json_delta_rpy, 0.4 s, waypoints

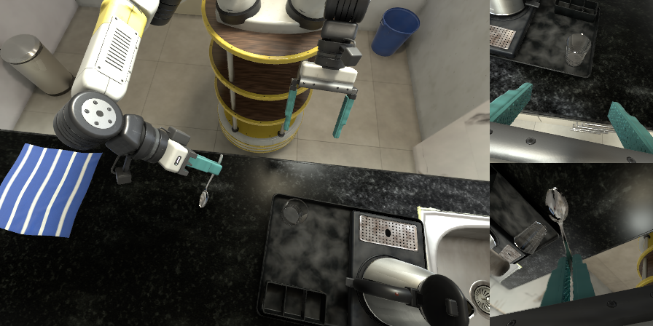R 775 -121 180, -6 62 -78, -54 -68 -50, 7. L 657 105 191, 61 -6 -79, -9 -100 0, 110. Camera 955 -35 694, -36 -3 -93, -9 100 1

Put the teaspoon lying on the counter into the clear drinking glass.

{"right": {"position": {"x": 15.9, "y": 91.4, "z": 28.0}, "rotation": {"roll": 14.8, "pitch": 14.0, "yaw": -14.7}, "grip": 0.00}, "left": {"position": {"x": -0.3, "y": -0.1, "z": 0.2}, "rotation": {"roll": 0.0, "pitch": 0.1, "yaw": 0.1}}}
